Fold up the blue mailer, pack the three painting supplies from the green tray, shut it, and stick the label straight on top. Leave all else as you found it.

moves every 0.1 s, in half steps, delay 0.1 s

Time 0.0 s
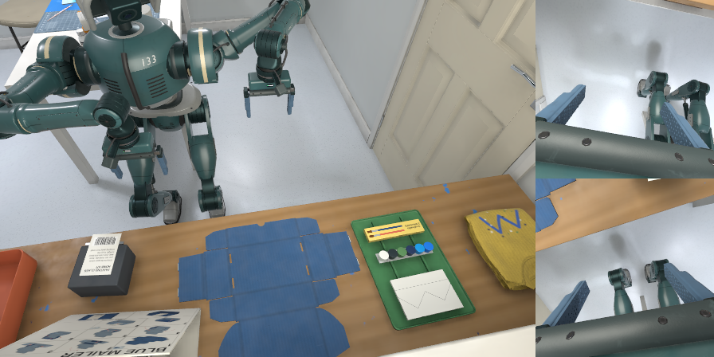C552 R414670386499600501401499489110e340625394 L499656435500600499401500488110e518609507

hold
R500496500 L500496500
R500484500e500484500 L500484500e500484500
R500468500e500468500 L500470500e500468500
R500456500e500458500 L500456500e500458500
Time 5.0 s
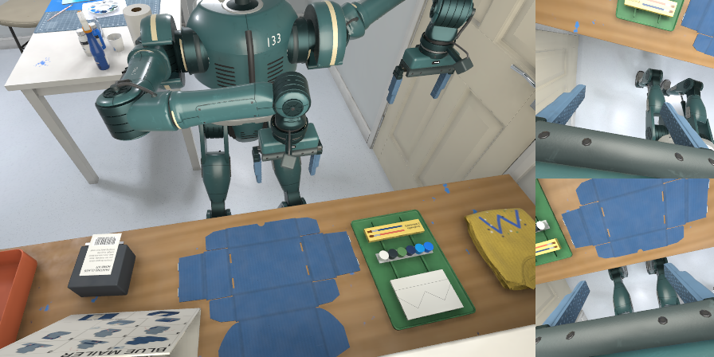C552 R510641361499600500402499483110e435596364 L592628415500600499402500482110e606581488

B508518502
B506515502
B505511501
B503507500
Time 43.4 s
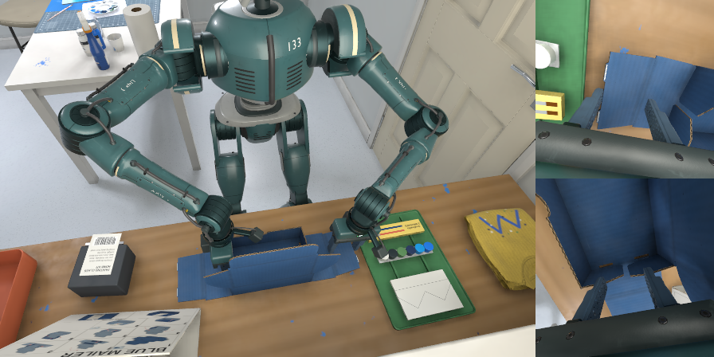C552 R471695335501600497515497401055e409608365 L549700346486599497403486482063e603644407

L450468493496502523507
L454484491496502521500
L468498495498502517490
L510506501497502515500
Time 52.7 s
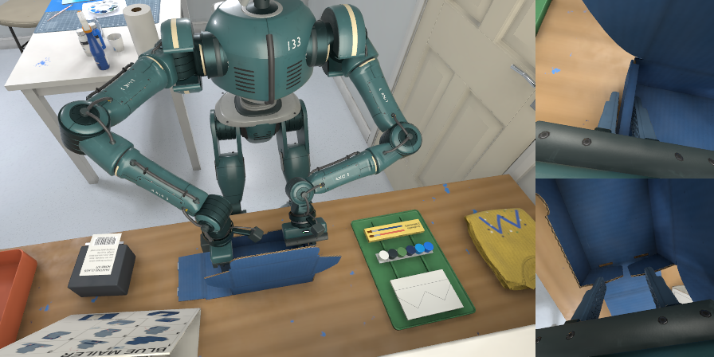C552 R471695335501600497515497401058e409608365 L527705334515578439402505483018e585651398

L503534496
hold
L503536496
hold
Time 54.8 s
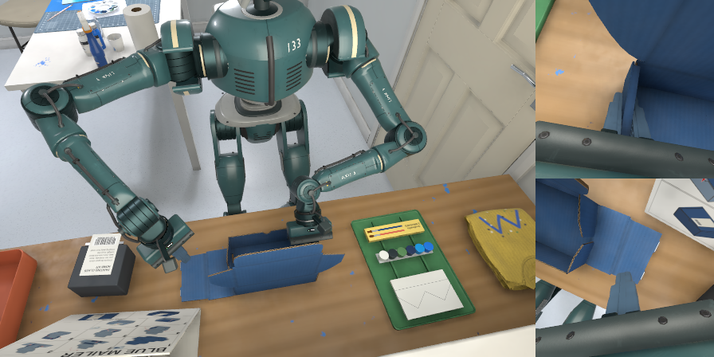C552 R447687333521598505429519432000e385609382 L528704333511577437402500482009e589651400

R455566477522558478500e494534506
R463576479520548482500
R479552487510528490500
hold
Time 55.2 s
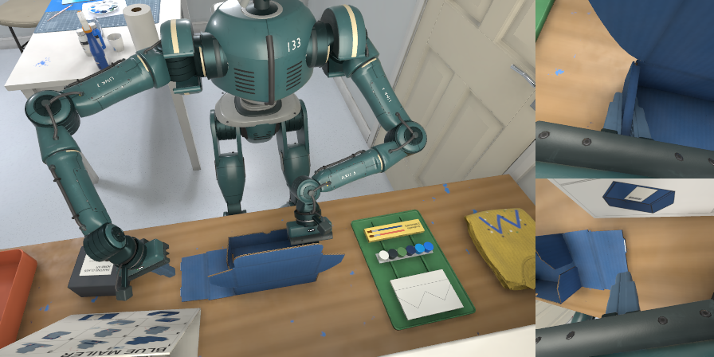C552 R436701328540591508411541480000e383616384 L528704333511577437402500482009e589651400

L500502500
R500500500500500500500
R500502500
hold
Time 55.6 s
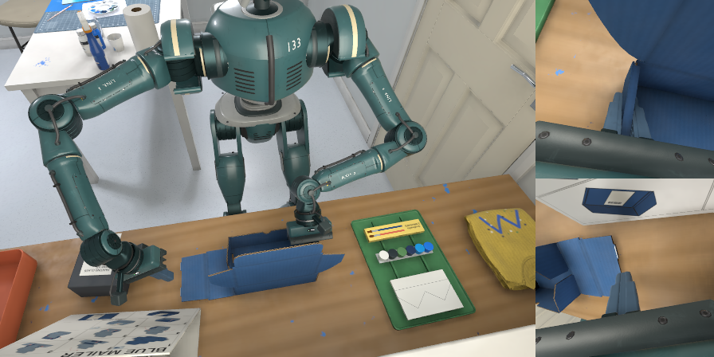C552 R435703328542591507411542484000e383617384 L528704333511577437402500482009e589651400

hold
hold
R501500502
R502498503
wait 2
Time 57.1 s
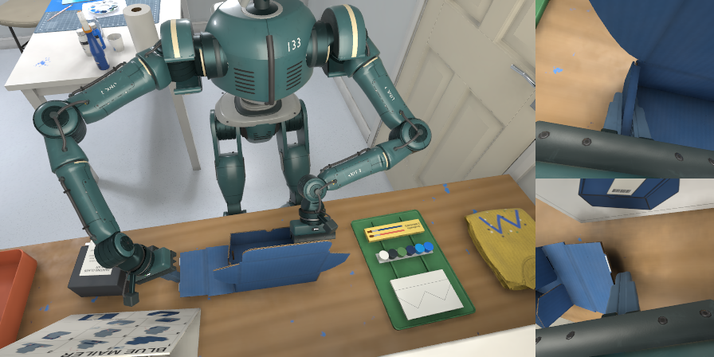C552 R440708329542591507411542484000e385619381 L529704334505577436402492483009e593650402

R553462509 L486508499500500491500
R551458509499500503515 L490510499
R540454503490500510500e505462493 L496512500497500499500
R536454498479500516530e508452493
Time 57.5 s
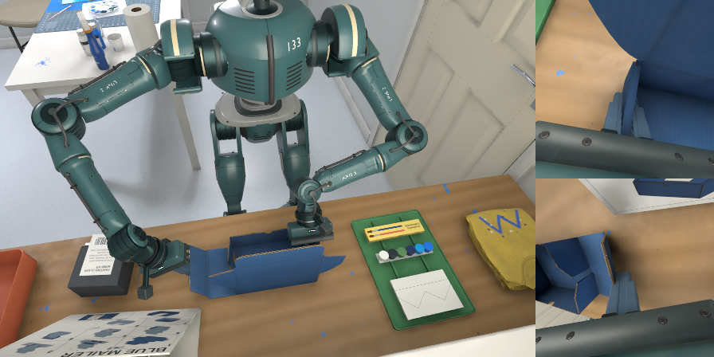C552 R451701331543590507411544484000e386616380 L529704333511577438402500483009e589650400

R541454496474502519500
R543458495472504524527
R547466494471506525500e529470477
R549474493469506522523e532482475
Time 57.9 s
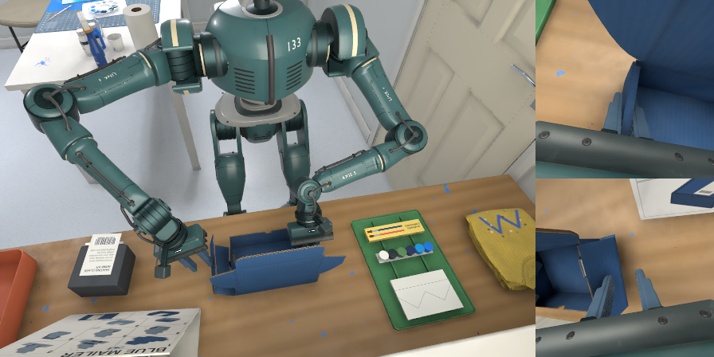C552 R457692331532595493407530479032e389606378 L529704333511577438402500482009e589650400

R549482493467506518500
R548490492465508515516
R541504491466508510500
R534516490468506504500
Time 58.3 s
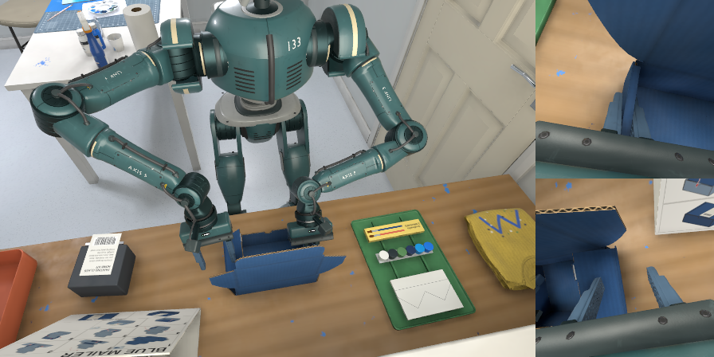C552 R469686329515593465403507479068e397603372 L529704333512577438402500482009e589650400

R528528489470504503500
R525534491471504502496
R520538491475504500500
R512542493481502499491e523540487
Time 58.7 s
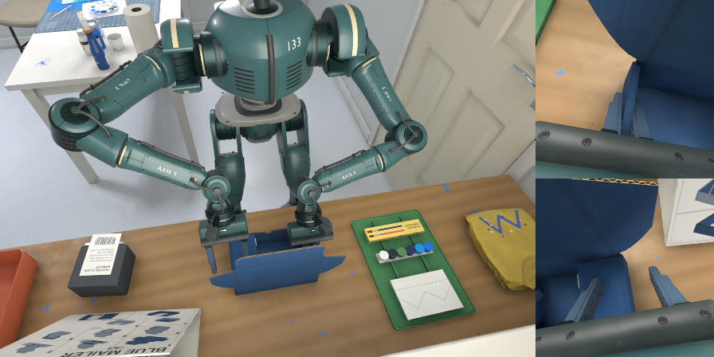C552 R476691328511582444402501481066e404609367 L529704333512577438402500482009e589650400

R504546495490500499500e515534494
R497546495497500499486e511528496
R494542497
R492538498501500502479
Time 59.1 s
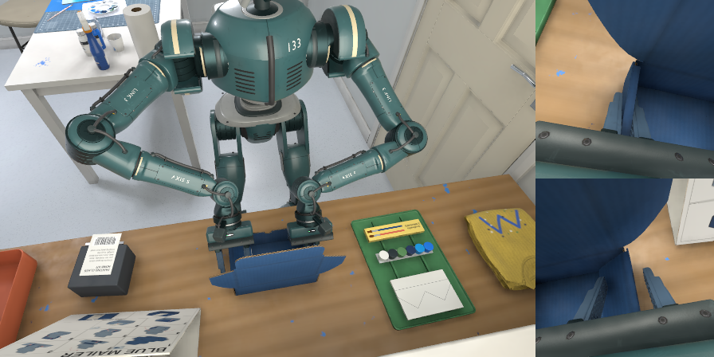C552 R478699327512576437402500482053e408616366 L529704333512577438402500482009e589650400

R492528498
R492516498501500502481 L497510502
R488508495499502510500
R484506495498502517490e511506496
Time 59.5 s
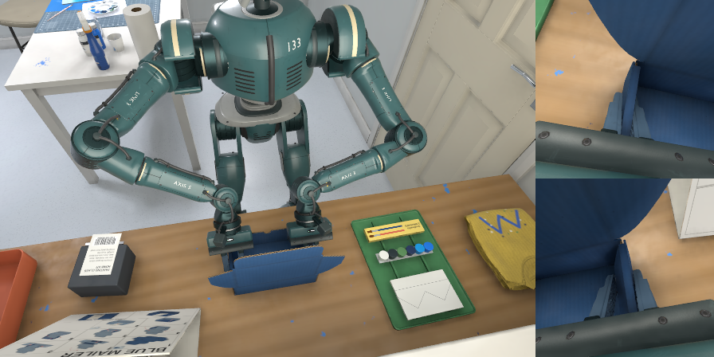C552 R478705327513576437402501481025e408620366 L528704333511577437402500482009e589650400

R484506495499502514490
R484508495500502509490
R486508496499502507490
R488508495500502509490
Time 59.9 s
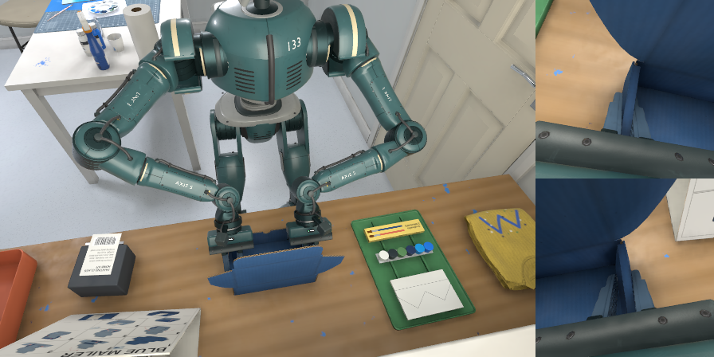C552 R477704327509576436402496481021e409620365 L528704333511577437402499483009e589650400

R489510497502502508490
R491510496501502506491
R491510496499502507491
R492510498500502509492
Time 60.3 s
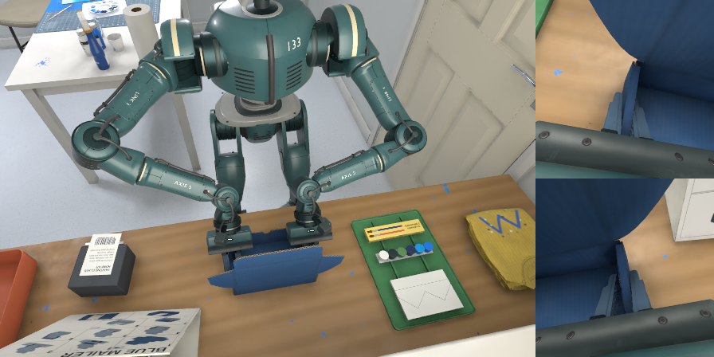C552 R477704327509576436402496481016e408620366 L528704333511577437402500483009e589650400

R494510497502502508492
R496510497501502506494
R496508497500502504494
R497508499500500504495
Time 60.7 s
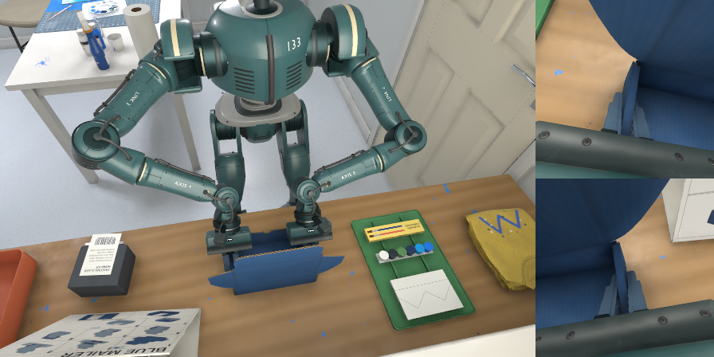C552 R476704327508576435402495482010e409620366 L528704333511577437402500482009e589650400

R499510498500500504495
R499516498500502504495
R499522498
R499528498
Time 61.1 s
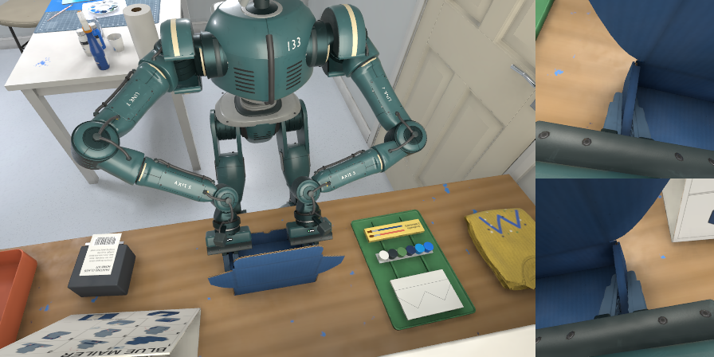C552 R476704327508576435402495482010e408620366 L528704333511577437402500482009e589650400

R499532498501500506510
R497530499504500507506
R498518497501502506500
hold
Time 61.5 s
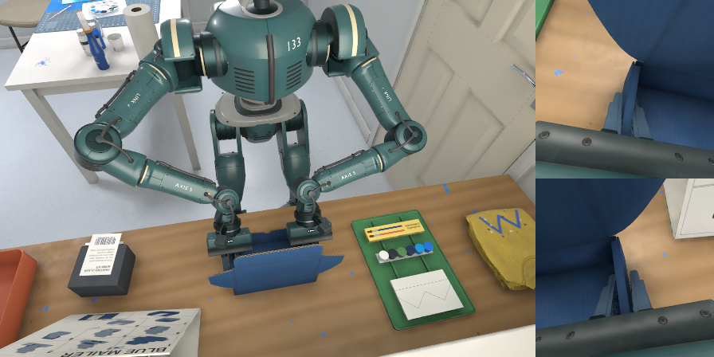C552 R476707327508577436402495481016e409621366 L528704333511577437402500482009e589650400

R500516496
R500520496
R500524496497502502484
R500526496
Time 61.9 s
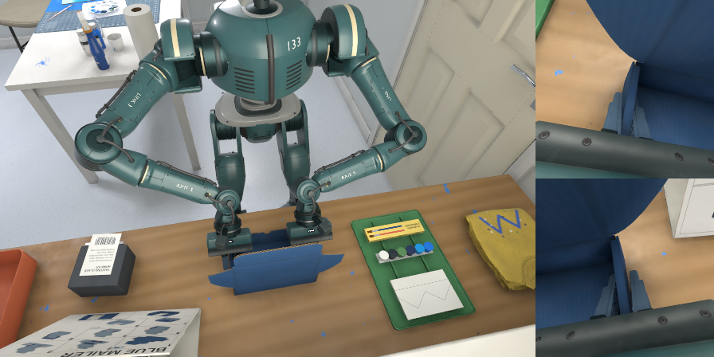C552 R476707327507577437402494481013e410621365 L528704333511577437402500482009e589650400

hold
hold
hold
hold
R497530495
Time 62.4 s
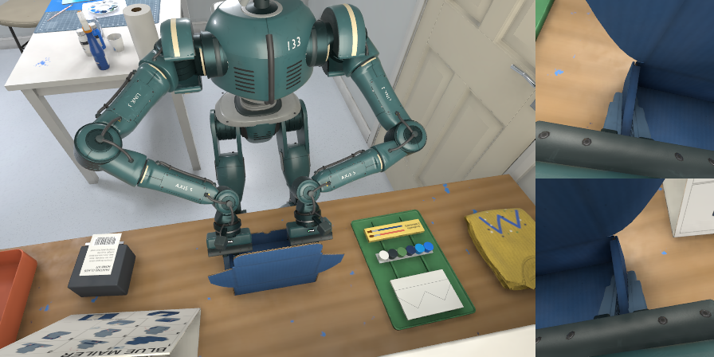C552 R476707327507577437402495482010e409622365 L528704333511577437402500482009e589650400

R497534495496500505510
R497536495496500505508
hold
hold
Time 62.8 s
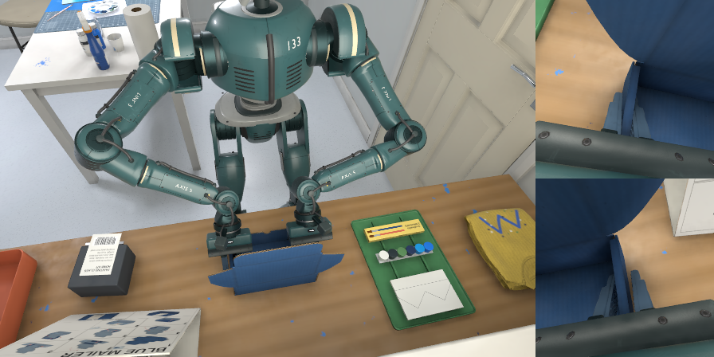C552 R476707327507578438402495482020e409622365 L528704333511577437402500482009e589650400

hold
R499534494
hold
R498536492
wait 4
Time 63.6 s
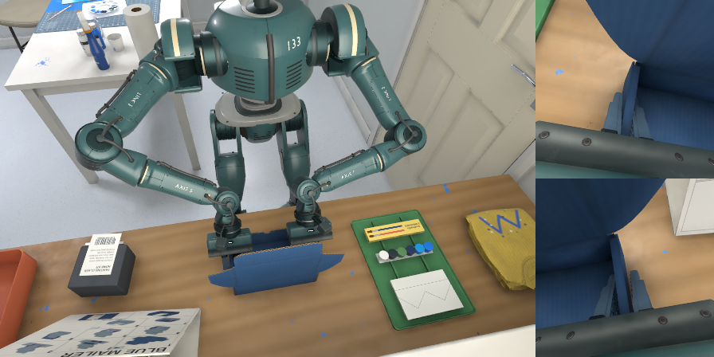C552 R476707327507579439402494481018e410621365 L529704333511577437402500482009e589650400

R501514493492502493512e501514502 L500506500499502498521
R503488496496502489522e485494506 L499494503502502499540
R498442513513502495500e479454507 L497452520517500502540
R489400534530502501500e468414513 L503408537534502504540e506474490
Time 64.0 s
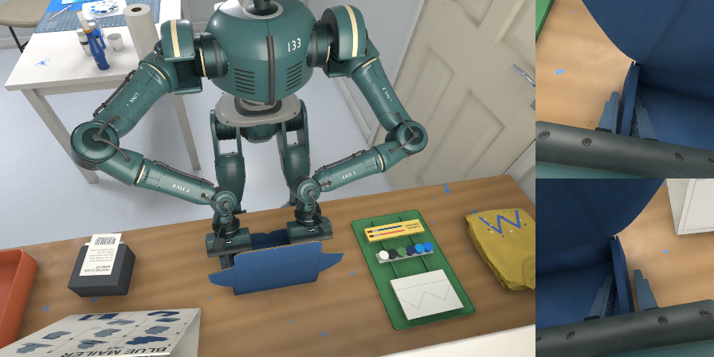C552 R476706328510580441402499482031e408620366 L529703334511579440402500482022e589650400

R460394547535500506500e447410532 L526408547542522497539e540436494
R425414546533500507500e424430553 L558438548543544490500
R399434540527500503500e407456575 L583466543537558484500
R385448536522498502500e394494593 L593488540531566483500
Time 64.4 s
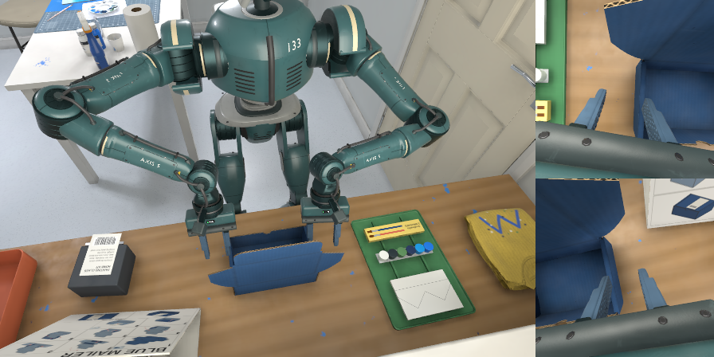C552 R464685336506592462402500483040e397603373 L536686344504593463400506505058e598638399

R377456534520498503500e396514606 L598498537527568483500
R373458534519500505500 L602500535527568483500
R375458535519500505500 L602500535526568481500
R386460534518500504500 L602498535526568481500
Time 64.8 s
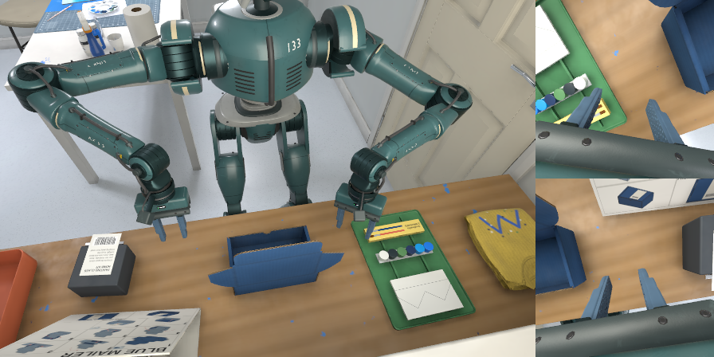C552 R438675343504597476402500482040e375604394 L557685352503598482417512554066e612629410

R429476521512500500500 L602496535526570481500
R474492507 L604496534527570483500
L605498533527568483500
L597498531524564482500
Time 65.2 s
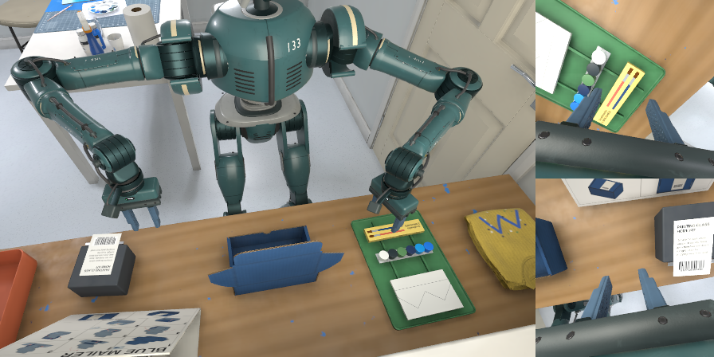C552 R425671347504598482402500482040e368609407 L580684360510599498457507590066e619624419

L559498520517542489500
L520498507
hold
hold
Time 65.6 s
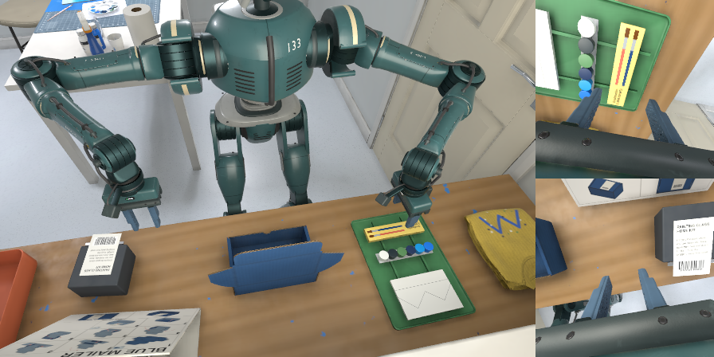C552 R425671347503598482402500482040e368609407 L590683364517598504480499598066e622622424

hold
L500502500
hold
R498500501 L501502502
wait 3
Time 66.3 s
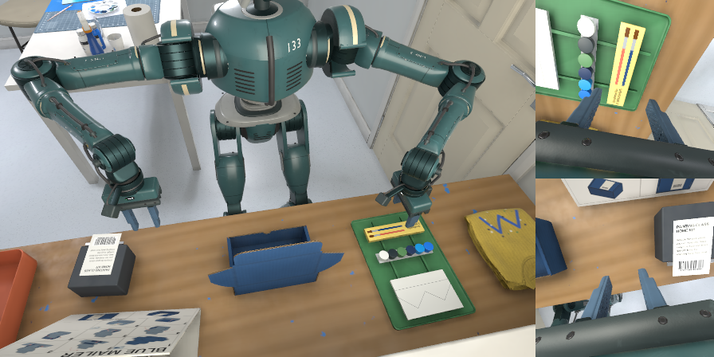C552 R425671347503598482402500482040e368609407 L590684364517598504480500598066e622622424

B501500499
B504500496
B505499495
hold
hold
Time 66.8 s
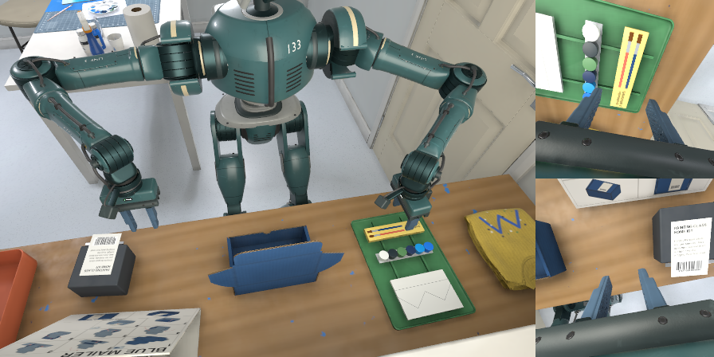C552 R424671346503598482401500483040e367609407 L589684362517598504481500598066e622622422

hold
hold
hold
L500524500499500510500
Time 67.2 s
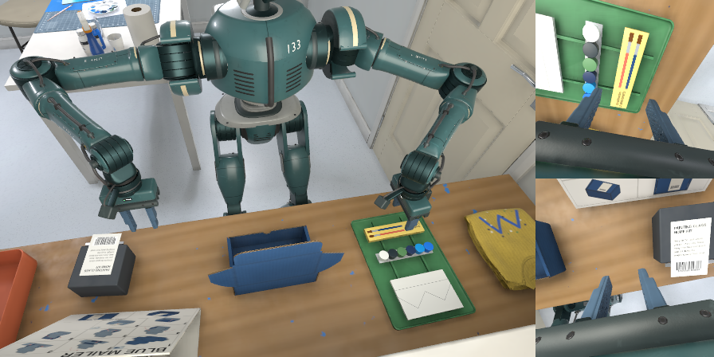C552 R424671346503598482401500483040e367609407 L589684362517598504481500598066e621622422

L503548501496498518500
L504560500495498524500
L503556498496498521500
L502550499498500513500
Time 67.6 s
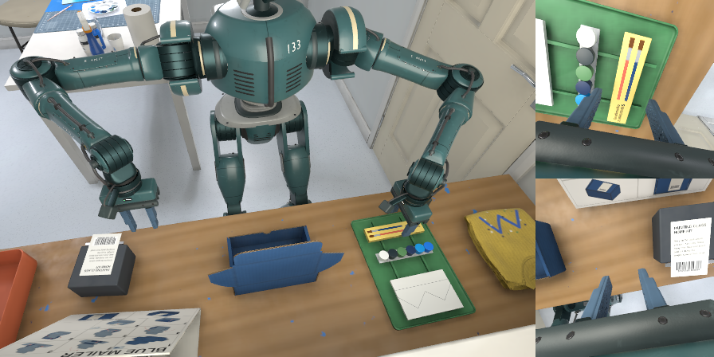C552 R424671346503598482401500483040e367609407 L590694361504600501480500598066e623625425

L500544500498500505500
L501540502
L499536503
L498524501
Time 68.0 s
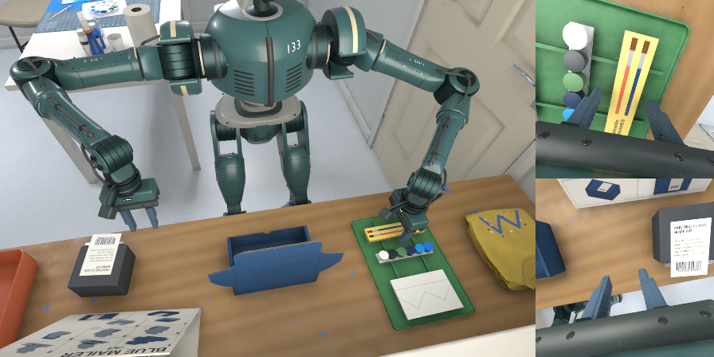C552 R424671346503598482401500483040e367609407 L590703361500600500480500598066e622629426

hold
hold
L502498499500500500460
hold
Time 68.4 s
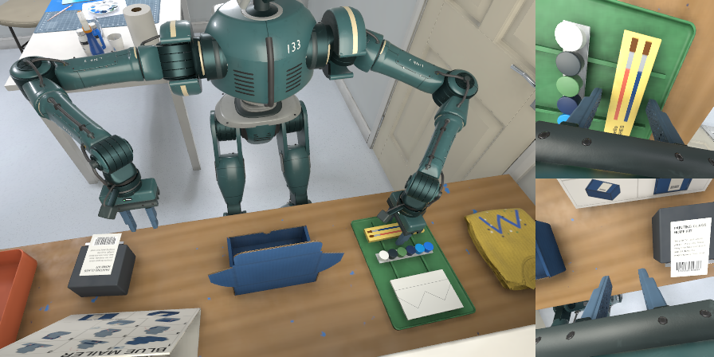C552 R424671346503598482401500483040e367609407 L590705361500600500480500598066e622630426

hold
hold
hold
hold
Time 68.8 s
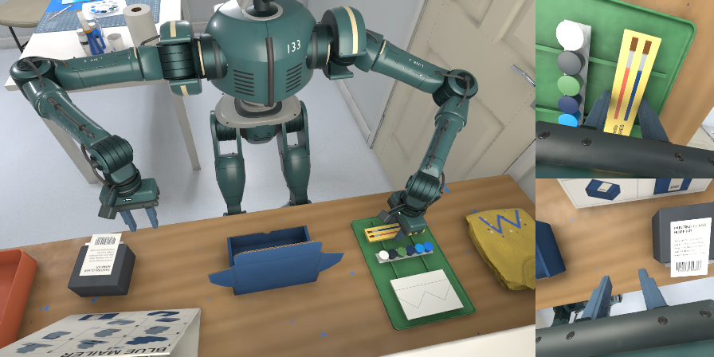C552 R424671346503598482401500483040e367609407 L590705361500600500480500598039e622630426

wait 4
L498498501
hold
hold
hold
L499454498
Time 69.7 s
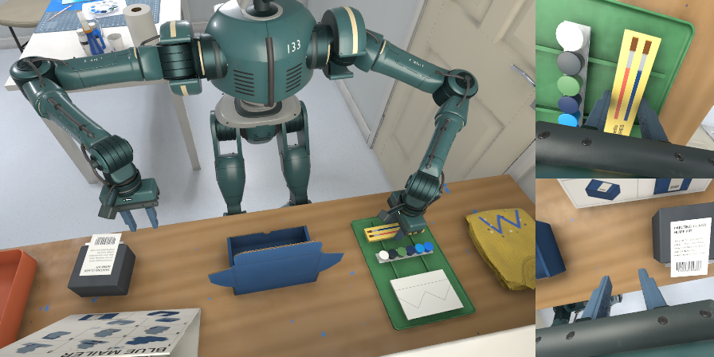C552 R424671346503598482401500483040e367609407 L590705361500600500480500598038e622630426

L494412497
L467410491e499470487
L435436486e485482460
L410464479500502500500e472494442
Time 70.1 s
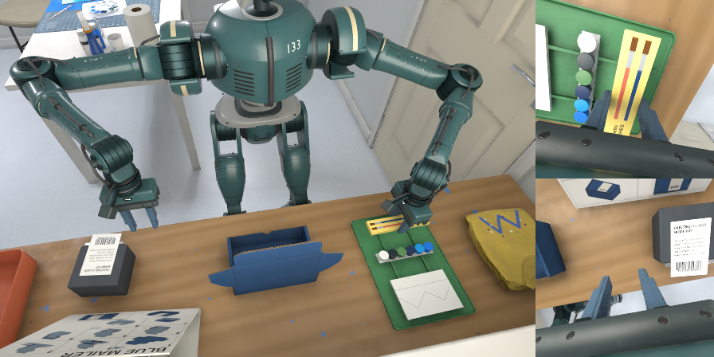C552 R424671346503598482401500483040e367609407 L587691361500600500480500598038e623626426

L398482477
L393490477500502500500
L392492475
L392494475
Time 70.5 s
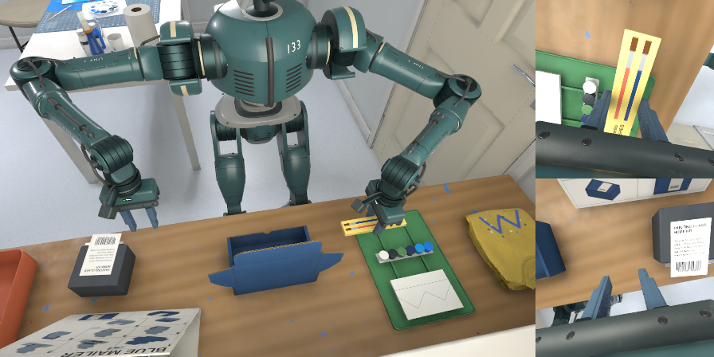C552 R424671346503598482401500483040e367609407 L566685356500600500481500598038e615626412

L393492477
L393492477498502501500e430500436
L392492475
L395496471496502500500
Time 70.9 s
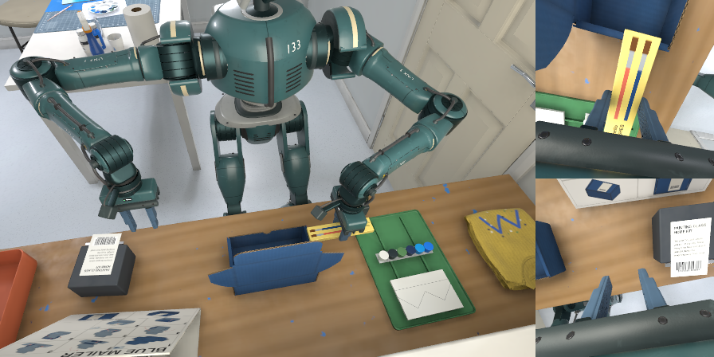C552 R424671346503598482401500483040e367609407 L543684350500600500482500598038e601627397

L396498466488502500500
L398500461483500498500
L398502456480500497500
L399504453477500496500e409494468
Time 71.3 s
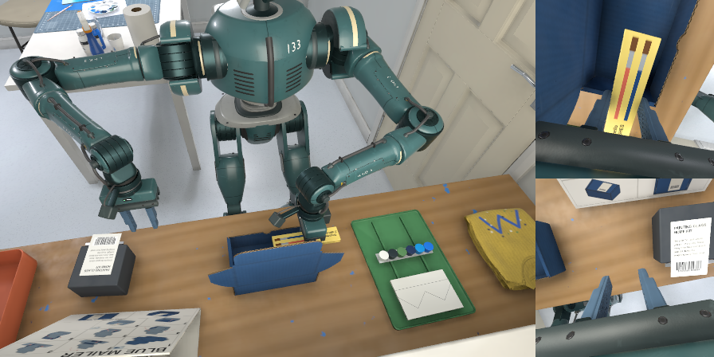C552 R424671346503598482401500483040e367609407 L520683343501600493483507598038e583628386

L405504457478500498500e413492475
L442502473486500499500
hold
L502500499
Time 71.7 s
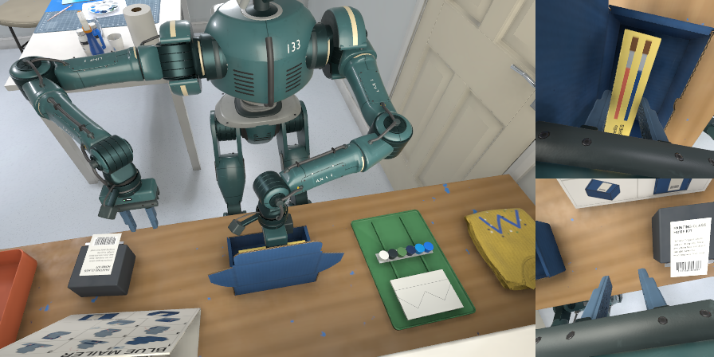C552 R424671346503598482401500483040e367609407 L501684334504598480483520596038e566627380

hold
L500504500
L502522495
L503542489
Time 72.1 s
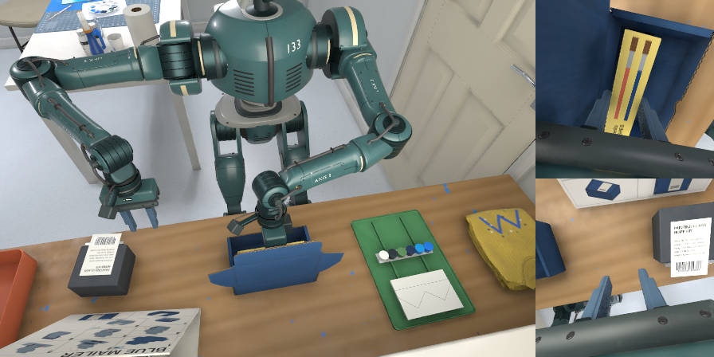C552 R424671346503598482401500483040e367609407 L501684334504598480483521596038e566627380

L502550487
L500550488
L502560495
L502566499
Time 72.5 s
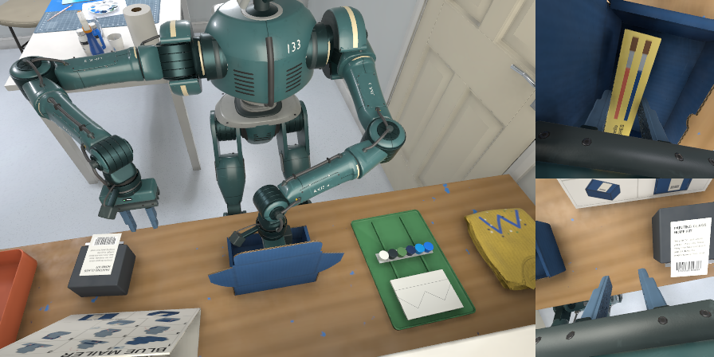C552 R424671346503598482401500483040e367609407 L502694332504598480483520596038e564632381

L500550500
L500526500500500500510
L498510501500500500508
hold
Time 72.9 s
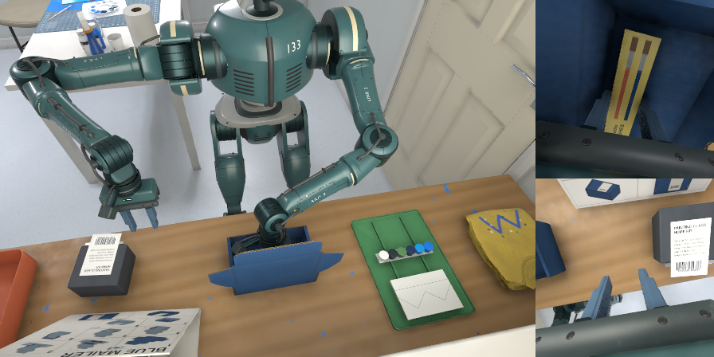C552 R424671346503598482401500483040e367609407 L502705331504598480483520596043e562638382

hold
hold
hold
L502460499
L503422501500500500507e517458490
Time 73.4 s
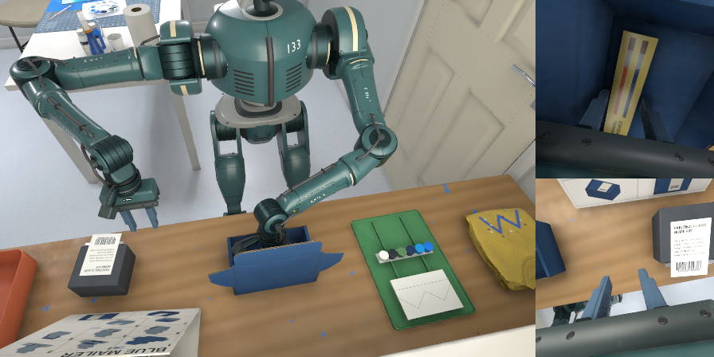C552 R424671346503598482401500483040e367609407 L502705332504598480483521596046e562638382

L508406514e526450490
L520414528505500502500e539456497
L552442535513500502500
L582472541517500502500
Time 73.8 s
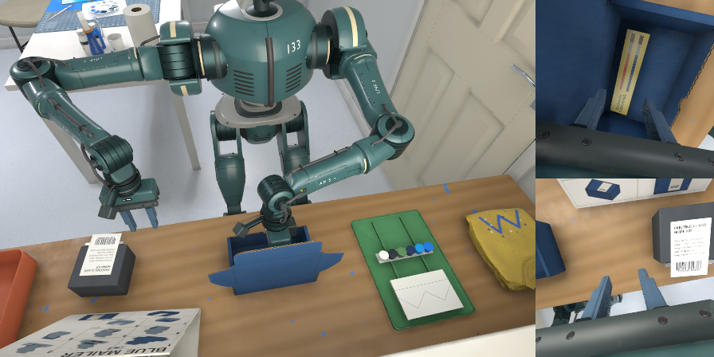C552 R424671346503598482401500483040e367609407 L505685336503598482483518597053e568629381

L598492544520500503500
L599498543520500503500
L602500539519500501500
L604500531515500498500
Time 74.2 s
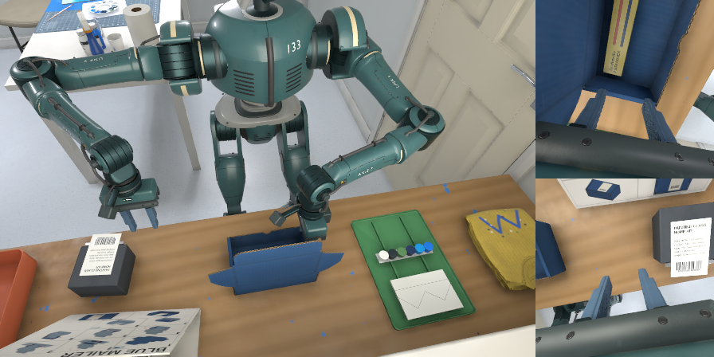C552 R424671346503598482401500483040e367609407 L526683345501600495483505598053e586628387

L607502520509498495500e570488544
L610504512505498493500
L610504508504500491500
L609506506504500491500
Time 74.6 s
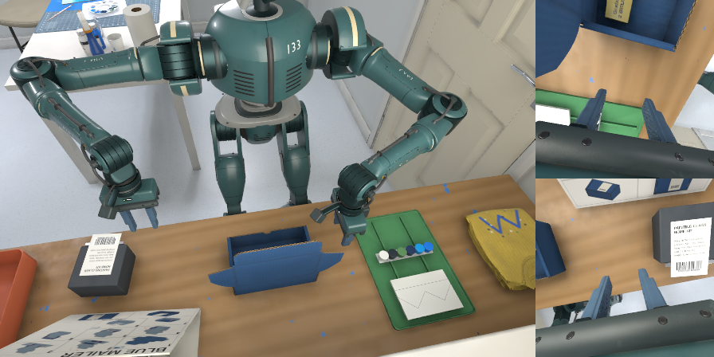C552 R424671346503598482401500483040e367609407 L549683349504600500482500598053e602626397

L608504502502498492500
L608502497501498490500
L608500488501498490500
L607498479501500490500e523482524
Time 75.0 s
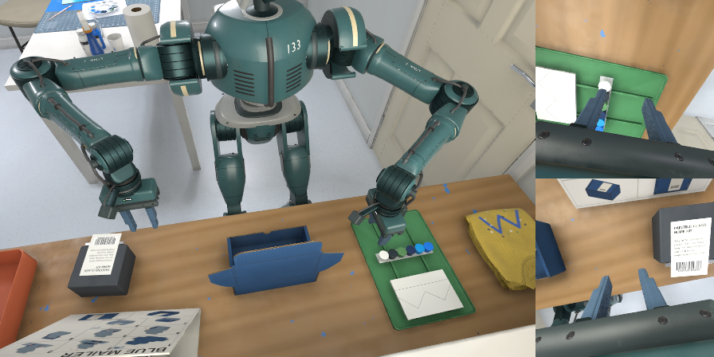C552 R424671346503598482401500483040e367609407 L572684349511599502481500598053e612625407

L605496476501500490500
L597496476501498490500
L561498487
L522500495
